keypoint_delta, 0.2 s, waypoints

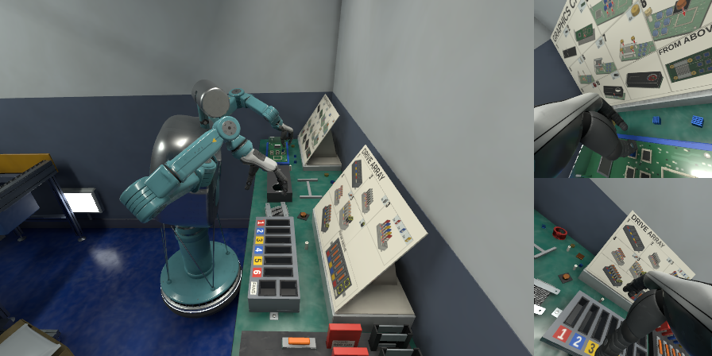R -17 461 704, 0 100 0, 98 0 -19, 96, tips 15 -12 123, 21 106 124, 4 106 125. L 97 630 1420, 0 100 0, -78 0 -63, 11, tips 15 -28 124, 15 -65 125, 7 -44 74. Base. Camera 701, -1 52 86, 100 3 0

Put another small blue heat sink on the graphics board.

R500500500500500500500499500t500500500i500500500 L517500489510500497490500503t500500500i500499500m500500500 B500500500
